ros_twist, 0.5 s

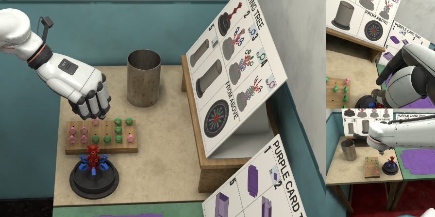R 591 -25 187, 18 -12 -98, 56 -80 21, 2, tips 21 49 177, 22 84 178, 9 62 106, -14 57 93, -31 56 84. Base. Camera 134 -906 1157, 44 57 -69, 83 -56 6

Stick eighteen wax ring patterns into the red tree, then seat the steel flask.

twist: {linear: {x: 0.028, y: -0.005, z: 0.003}, angular: {x: -0.07, y: 0.14, z: 0.72}}
gripper: {position: 0.002}
thumb: {thumb_x: 0.000, thumb_y: 0.000, thumb_z: 0.000}
index: {index_x: 0.000, index_y: 0.000, index_z: 0.000}
middle: {middle_x: 0.000, middle_y: 0.000, middle_z: 0.000}
ring: {ring_x: 0.000, ring_y: 0.000, ring_z: 0.000}
little: {little_x: 0.000, little_y: 0.000, little_z: 0.000}
cmd_vel: {linear: {x: 0.000, y: 0.000}, angular: {z: 0.000}}
